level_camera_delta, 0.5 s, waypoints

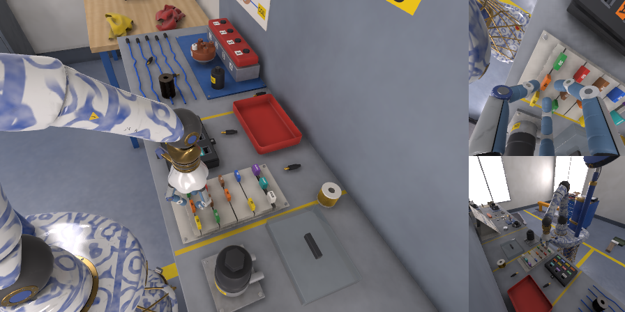R -79 609 353, 1 100 0, 93 0 37, 28, tips 0 -22 146, 19 11 146, -19 11 146. Camera 677, 4 77 63, 100 -5 0

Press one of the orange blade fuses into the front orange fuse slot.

R500524499500500500491t500505500i496498500m504498500
